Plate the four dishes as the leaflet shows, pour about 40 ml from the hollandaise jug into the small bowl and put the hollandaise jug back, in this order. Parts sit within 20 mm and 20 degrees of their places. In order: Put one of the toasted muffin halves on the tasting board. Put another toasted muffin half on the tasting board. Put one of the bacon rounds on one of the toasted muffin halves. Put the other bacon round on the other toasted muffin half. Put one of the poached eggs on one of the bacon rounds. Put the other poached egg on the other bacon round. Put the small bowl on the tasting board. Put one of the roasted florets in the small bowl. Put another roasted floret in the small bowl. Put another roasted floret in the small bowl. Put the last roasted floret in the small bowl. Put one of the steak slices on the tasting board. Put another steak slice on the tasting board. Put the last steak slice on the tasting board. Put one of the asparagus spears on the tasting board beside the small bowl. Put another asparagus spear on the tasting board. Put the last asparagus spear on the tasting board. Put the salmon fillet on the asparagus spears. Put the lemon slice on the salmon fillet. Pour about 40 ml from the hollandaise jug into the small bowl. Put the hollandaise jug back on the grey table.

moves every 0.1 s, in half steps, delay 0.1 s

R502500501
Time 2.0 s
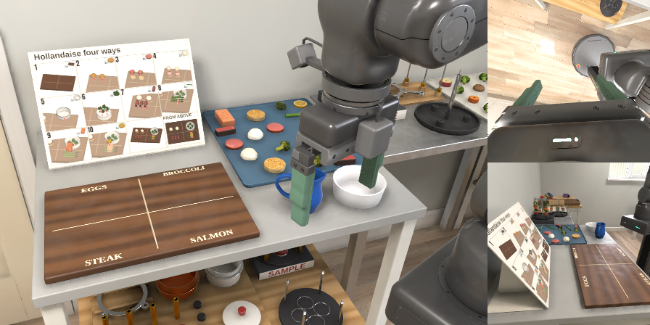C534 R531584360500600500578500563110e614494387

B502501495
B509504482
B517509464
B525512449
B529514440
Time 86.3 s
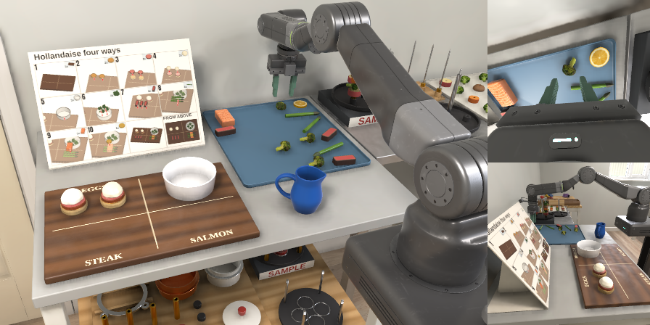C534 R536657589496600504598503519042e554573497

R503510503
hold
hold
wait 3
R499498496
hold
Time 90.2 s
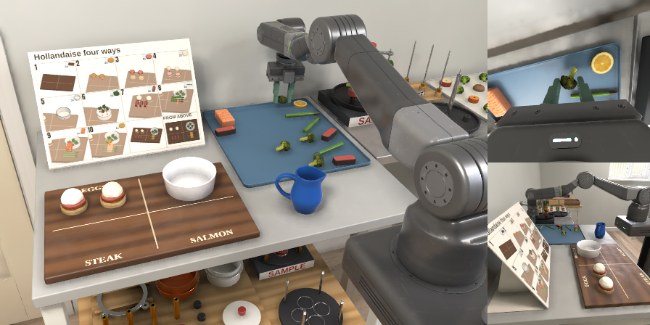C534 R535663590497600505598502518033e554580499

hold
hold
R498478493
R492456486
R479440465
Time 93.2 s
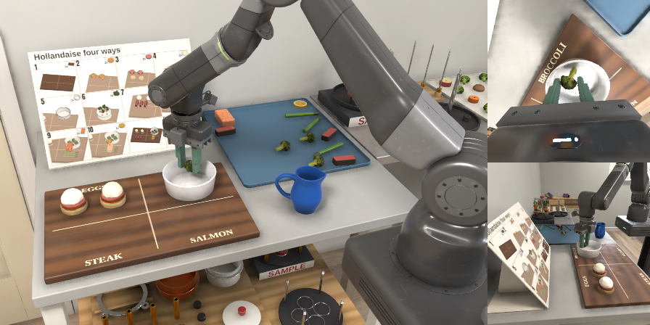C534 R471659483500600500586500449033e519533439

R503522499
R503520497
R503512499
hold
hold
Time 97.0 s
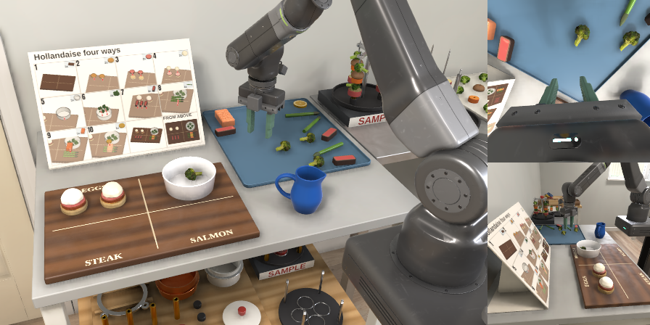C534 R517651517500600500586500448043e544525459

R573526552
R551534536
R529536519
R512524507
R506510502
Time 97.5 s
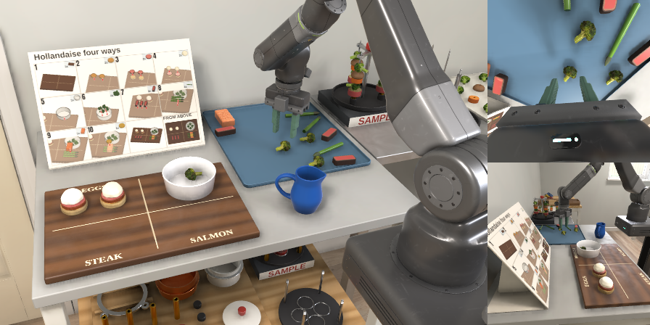C534 R533658529500600500585500448043e550530470

hold
hold
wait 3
R499498497
hold
hold
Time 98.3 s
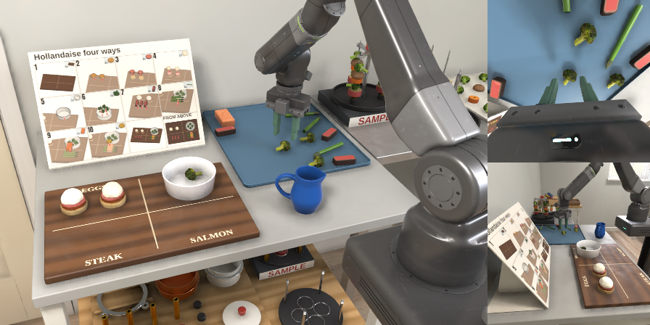C534 R533660529500600500585500448043e550531470

hold
R503506499500494500500
R504516499500488500500
R504530499500490500500
R503538499500494500497
R501534496500498500496
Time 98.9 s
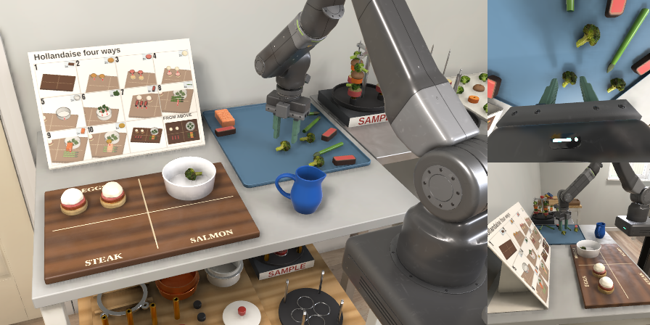C534 R534663529500600500588500453043e549534472

R501522498
R501510498
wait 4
R503498499500500500497
R503498499500500500496
hold
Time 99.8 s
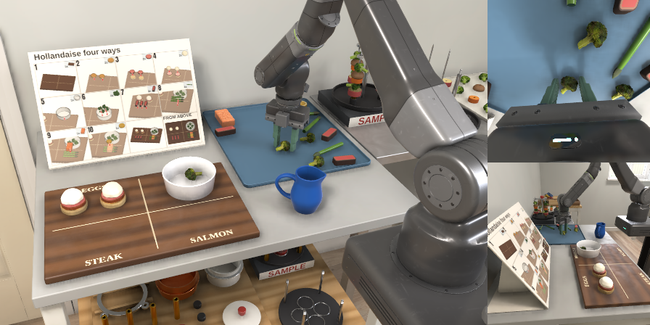C534 R534669529500600500589500454039e548537474

hold
R501498498500500500497
hold
hold
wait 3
R501492498
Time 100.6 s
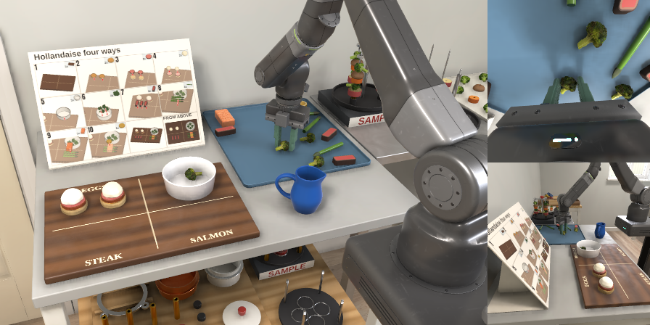C534 R534669529500600500589500454033e548537474

R501482498
R501472498
R503468499
R503478499
hold
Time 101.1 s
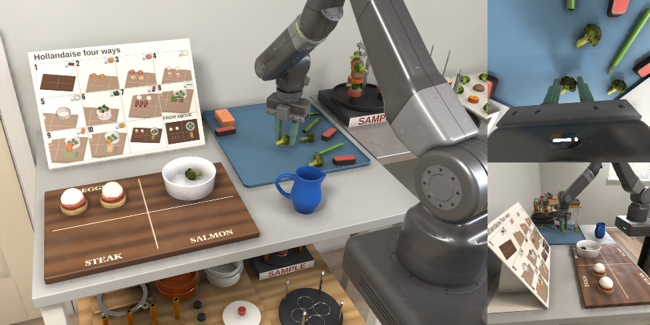C534 R534663529500600500589500454033e549534472

hold
hold
R497480497
R491460490
R474448473
R458448457500496500500
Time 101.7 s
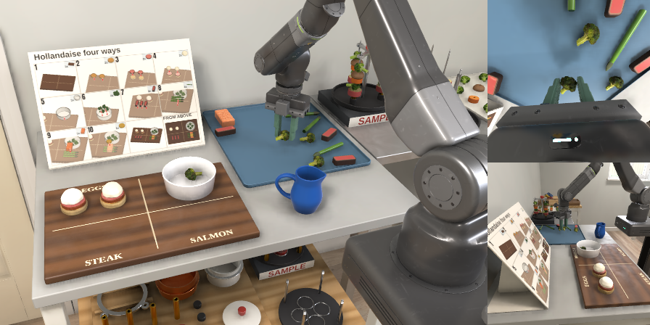C534 R533659528500600500589500453033e550531470

R453460453500476500500
R458478457500456500500
R458488459500446500500
R454492456500442500500
R445494446499440502500
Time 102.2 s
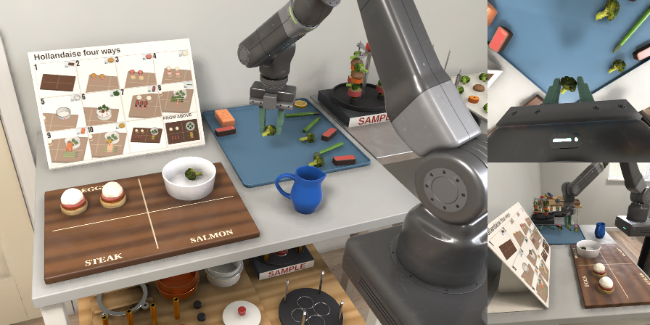C534 R521650517500600500598500480033e546524459

R435496438499440502500
R429498432500440500500
R428498429500440500500
R429498432500440500500
R434500435500442500500
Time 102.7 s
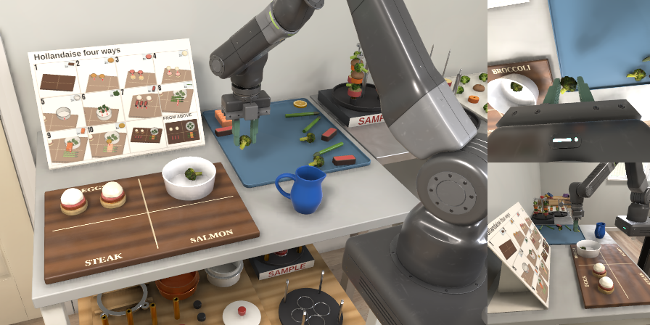C534 R503650500500600500593500536033e537522448

R443500445499442502500
R453500453499442502500
R458500457498446499500
R458502457498452499500
R455510454499472502500
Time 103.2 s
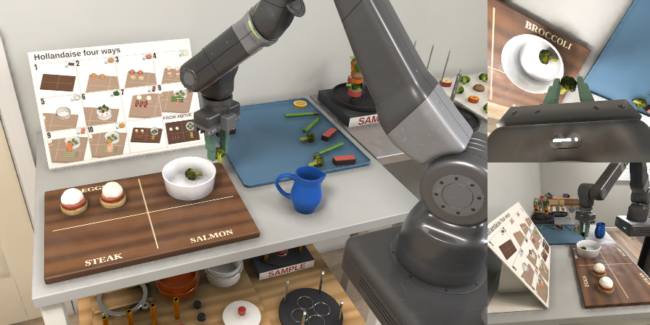C534 R487650486501600500561500580033e530523440

R455518454
R472534471
R493546489500500500500
R503542499
R503530499
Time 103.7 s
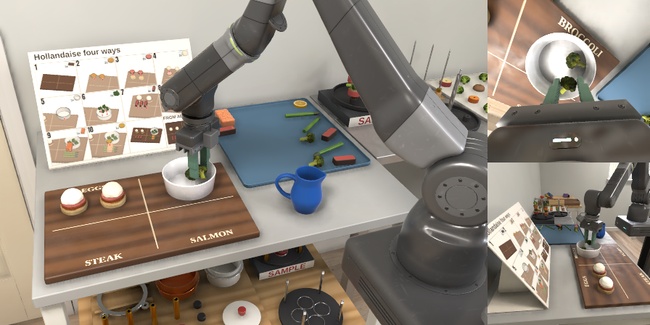C534 R478658477500600500550500587033e522528436

R503522499
R503518499
R503510499
hold
hold
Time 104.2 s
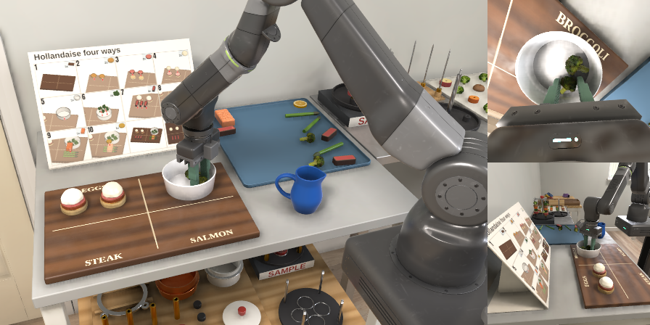C534 R478664477500600500550500587033e519532438

hold
hold
R502498501
R504498501
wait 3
R501498498500500500504
R501498496
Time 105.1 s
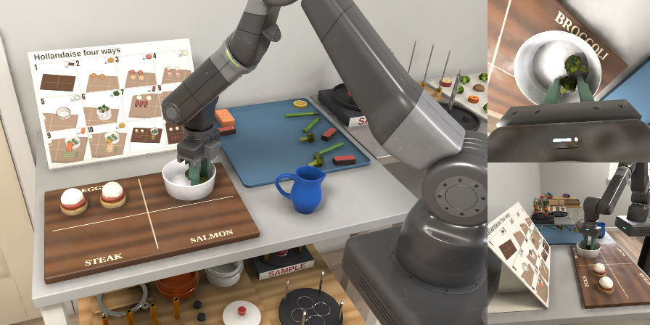C534 R478664477500600500550500587033e519532438

hold
hold
hold
hold
hold
R503482499
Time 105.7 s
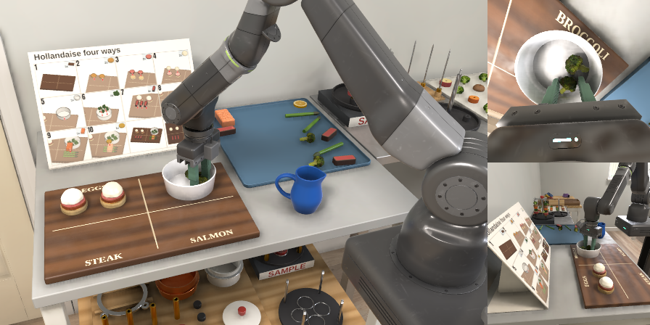C534 R478664477500600500550500587037e519532438

R503462499
R503448499
R506446502
R531456514
R559472524500502500500
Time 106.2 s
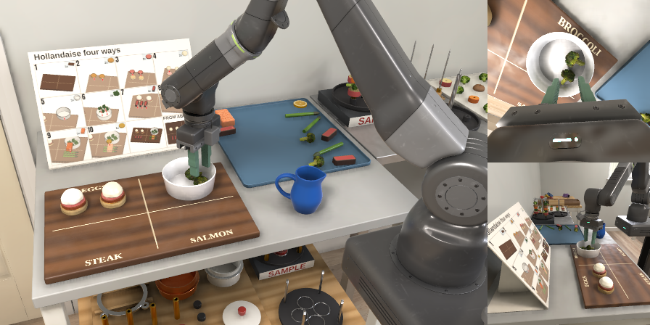C534 R479653478500600500550500587037e524526436

R567484527500520500500
R559490524500540500500
R558496523500552500500
R561496525502558501503
R574498529500560500500
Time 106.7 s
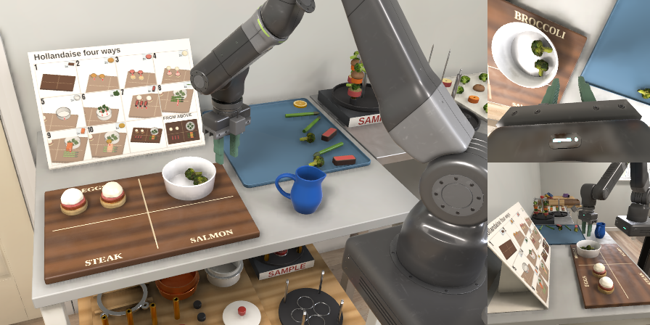C534 R496650485500600500574500567037e533521439

R587498536500560500500
R596498539500560500500
R600498541500560500500
R602498542501560498500
R598498540501560498500
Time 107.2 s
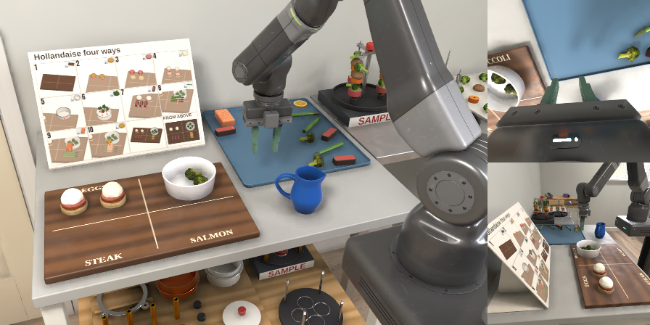C534 R520650495500600500599500516040e544517447

R589500537502560501503
R578502531500560500500
R563502525501560498500
R556506522501558498500
R561514525500542500500
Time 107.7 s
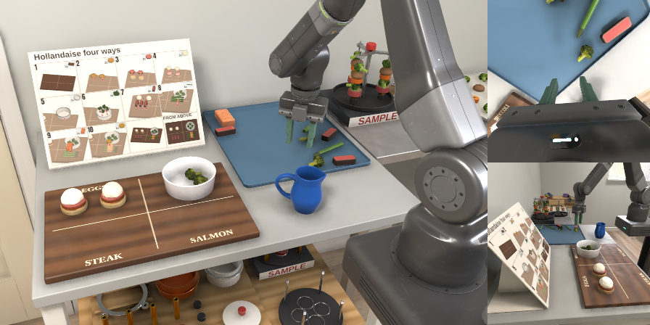C534 R541651505500600500591500459043e555516454

R567524527500522500500
R554534522501508498500
R534538512
R516526504502500501500
R506510500
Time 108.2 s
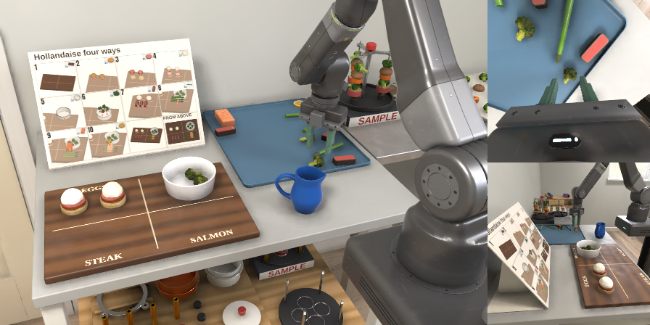C534 R554659510500600500584500445043e560520463

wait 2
R501498498
hold
R501500498
R501506498500494500500
R503514499500488500500
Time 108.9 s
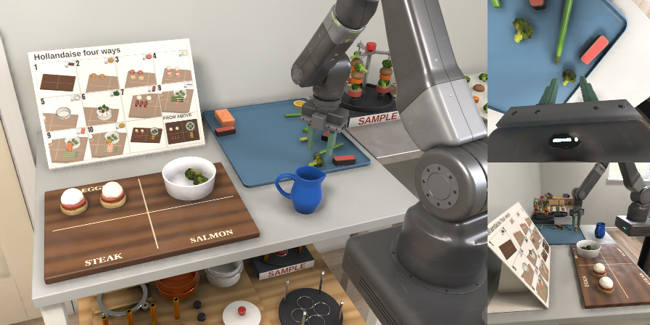C534 R555660510500600500584500446043e560521464

R503528499500490500500
R503538499500496500497
R501534498500498500496
R501522498
R501510498
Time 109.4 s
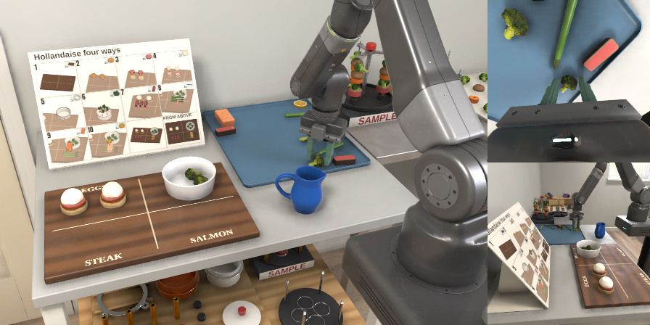C534 R555668510500600500587500451039e558526469

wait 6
R499500497
hold
hold
hold
R501498498500500500497
R501498498500500500496
hold
hold
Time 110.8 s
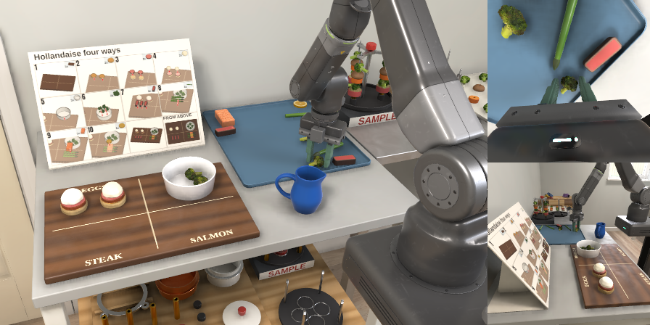C534 R555669510500600500587500451039e557527470

hold
R500498500500500500497
hold
hold
hold
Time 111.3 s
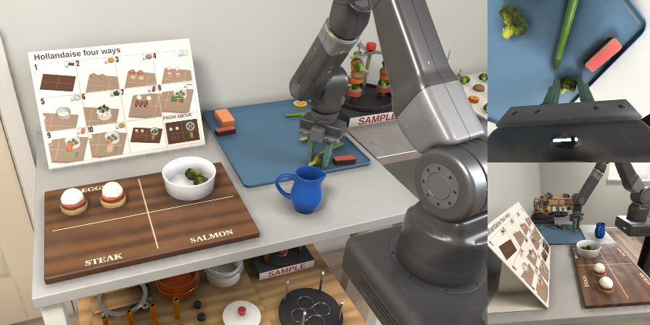C534 R555669510500600500587500451033e557527470

hold
R503492499
R503482499
R501472498
R501468498
R501478498
hold
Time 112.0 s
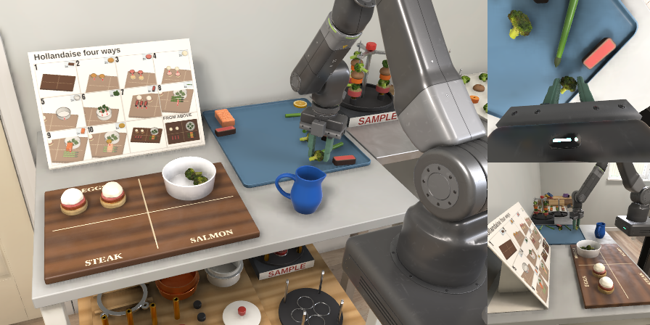C534 R555664510500600500587500451033e559524467

hold
hold
R495478496
R486456491
R463444478
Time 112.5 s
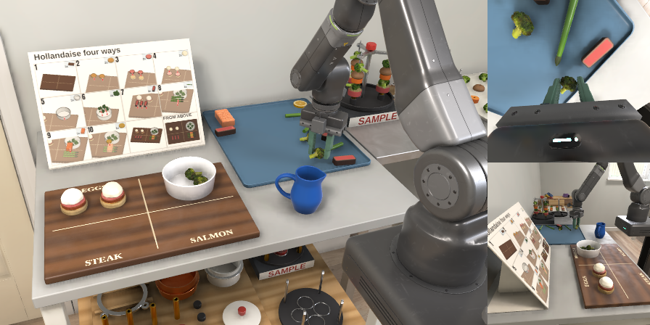C534 R554661510500600500587500451033e559522465

R438446467
R417460459
R406476453500502500500
R403488452
R403494452
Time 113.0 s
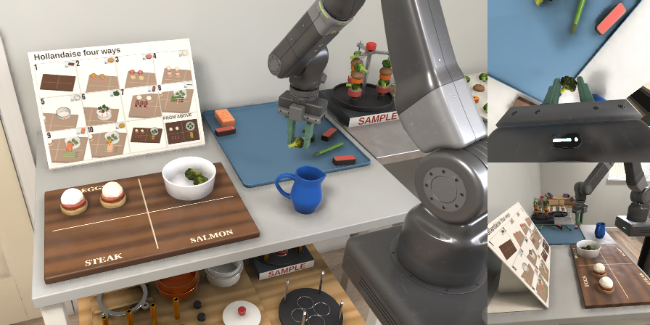C534 R537650501500600500587500451033e554515451

R403498450
R403498450499502502500
R403498452
R403500452
R403500450500502500500
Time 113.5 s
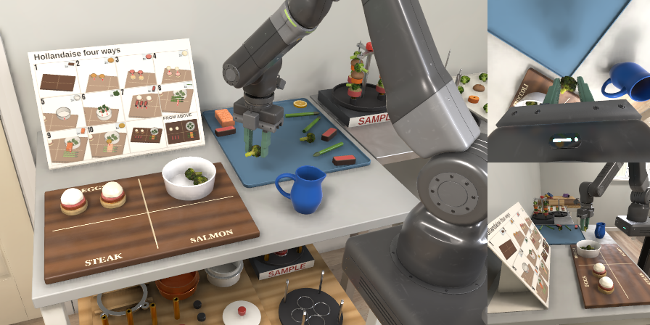C534 R509649488500600500586500450033e541517442

R403500450
R403502452
R405504452
R416510456
R430520464
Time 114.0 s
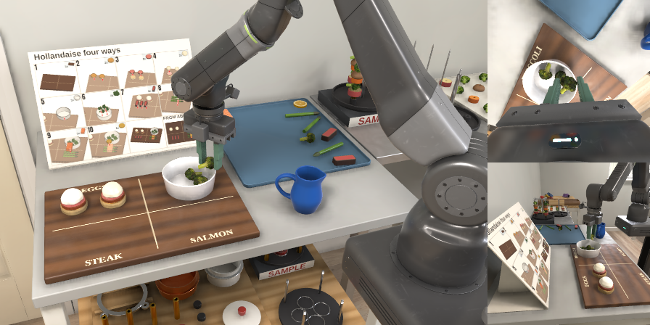C534 R482650475501600500586499449033e527522433

R461536479
R490548492499502502500
R503542499
R504530499
R503522499
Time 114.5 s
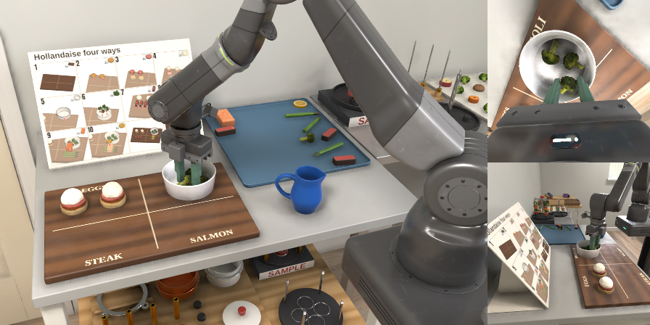C534 R472660470501600500585499448033e518530432

R503518499
R502510501
hold
hold
hold
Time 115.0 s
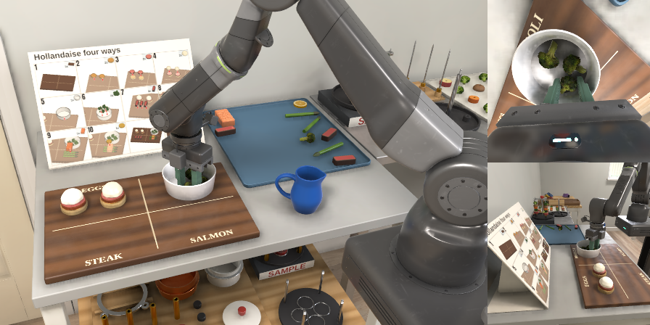C534 R472664470500600500585500448033e516533433

hold
hold
hold
hold
R503498499500500500504
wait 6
R502482501
R502462501
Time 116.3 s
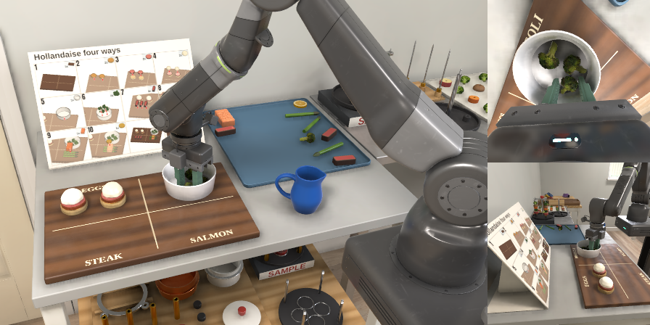C534 R472664470500600500585500448036e516533433

R501448498
R506446502
R527454520
R549468539500496500500
R556480546500484500500
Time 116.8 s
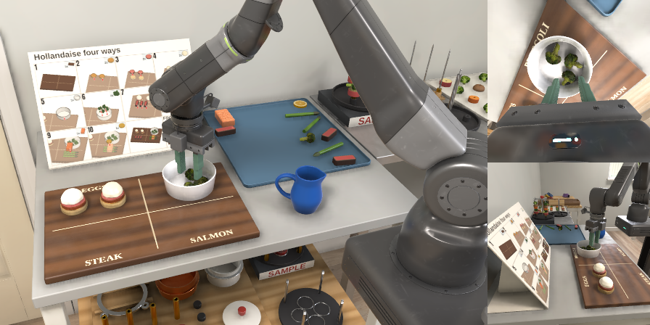C534 R474653472500600500586500448037e523526432

R553490543500470500500
R547494541500458500500
R549496539500452500503
R559498549500450500500
R570498560502450501500
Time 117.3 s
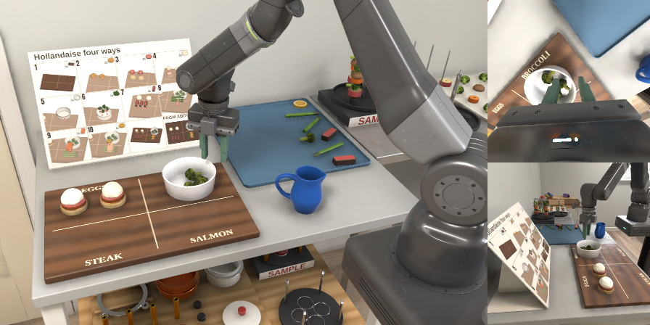C534 R488650484500600500597500476037e531522439

R578498567502450501500
R583498569500448500504
R583498569501448498500
R583498571501450498500
R583498571500450500500
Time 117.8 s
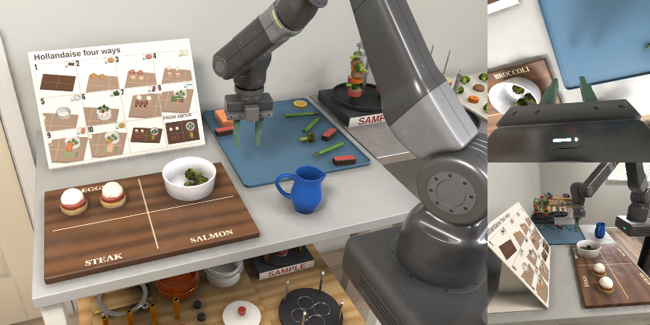C534 R509650502500600500597500524041e540521450

R585498571500448500500
R585498570500448500500
R582498568502450501503
R572500560503450499500
R561502550501448498500
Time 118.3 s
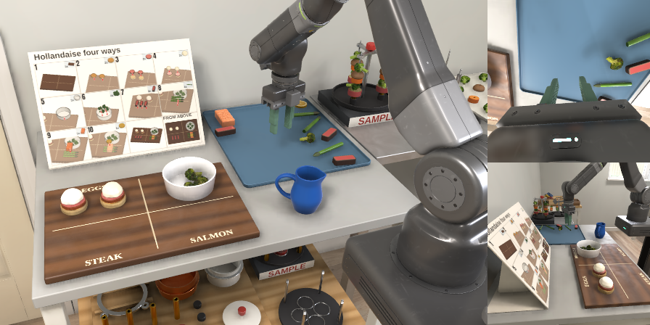C534 R531650522499600500575501566041e552523462

R548504539501448498500
R540506536500452500500
R549516541500466500500
R559526549502484501500
R548536539502494501500
